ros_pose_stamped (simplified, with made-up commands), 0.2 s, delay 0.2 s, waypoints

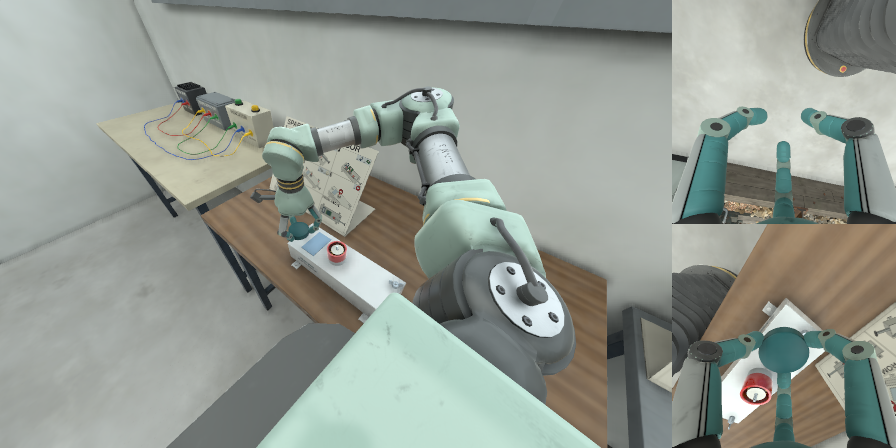R 453 -290 135, 1 0 -100, 25 -97 1, 51, tips 0 -34 146, 29 17 145, -29 17 146. L 322 341 159, 0 0 -100, -61 -79 0, 45, tips 0 31 147, 26 -15 147, -26 -16 146. Base. Head -46 46. Camera 82 -58 597, 48 -50 -72, -72 -70 0
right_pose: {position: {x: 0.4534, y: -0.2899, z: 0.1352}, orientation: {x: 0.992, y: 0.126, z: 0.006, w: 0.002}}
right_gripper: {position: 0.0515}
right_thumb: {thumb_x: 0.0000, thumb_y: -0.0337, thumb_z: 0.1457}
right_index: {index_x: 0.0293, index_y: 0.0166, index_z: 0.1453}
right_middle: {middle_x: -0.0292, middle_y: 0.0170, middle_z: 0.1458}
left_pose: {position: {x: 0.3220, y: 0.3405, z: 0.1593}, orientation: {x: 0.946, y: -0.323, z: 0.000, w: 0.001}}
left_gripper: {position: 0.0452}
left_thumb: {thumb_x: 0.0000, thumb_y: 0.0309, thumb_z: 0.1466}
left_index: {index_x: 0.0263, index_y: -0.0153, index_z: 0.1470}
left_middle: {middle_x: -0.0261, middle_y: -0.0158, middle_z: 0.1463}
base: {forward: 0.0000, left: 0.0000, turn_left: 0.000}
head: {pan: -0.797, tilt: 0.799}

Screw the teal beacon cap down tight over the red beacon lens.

right_pose: {position: {x: 0.3658, y: -0.3204, z: 0.1519}, orientation: {x: 0.820, y: 0.573, z: 0.000, w: 0.000}}
right_gripper: {position: 0.0367}
right_thumb: {thumb_x: 0.0000, thumb_y: -0.0208, thumb_z: 0.1416}
right_index: {index_x: 0.0120, index_y: 0.0066, index_z: 0.1390}
right_middle: {middle_x: -0.0122, middle_y: 0.0067, middle_z: 0.1393}
left_pose: {position: {x: 0.3223, y: 0.3412, z: 0.1590}, orientation: {x: 0.948, y: -0.318, z: -0.001, w: 0.002}}
left_gripper: {position: 0.0449}
left_thumb: {thumb_x: 0.0000, thumb_y: 0.0317, thumb_z: 0.1467}
left_index: {index_x: 0.0264, index_y: -0.0153, index_z: 0.1469}
left_middle: {middle_x: -0.0255, middle_y: -0.0160, middle_z: 0.1460}
base: {forward: -0.0001, left: -0.0001, turn_left: 0.000}
